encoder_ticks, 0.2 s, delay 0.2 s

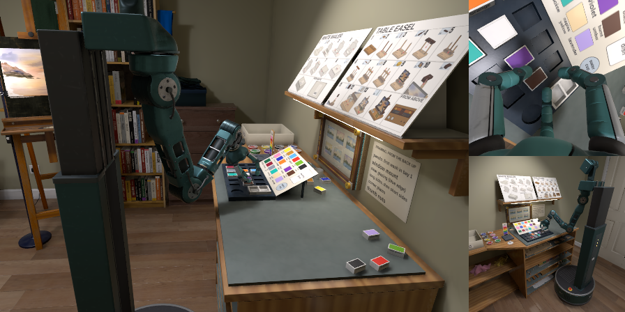R joints -40 10 126 21 -103 101, 407 258 889, 54 2 -84, 41 -88 25, 42, tips 0 -36 152, 25 15 153, -20 12 151. Torso joints 635. Base. Camera 186 -849 1361, 13 94 -32, 99 -13 3
1598,2157,3479,2288,872,3200,42,0,-36,152,25,15,153,-20,12,151,635,0,0,2048

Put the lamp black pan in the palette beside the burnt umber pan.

1838,2108,3620,2506,870,3204,40,0,-28,153,25,15,153,-23,14,152,635,0,0,2048
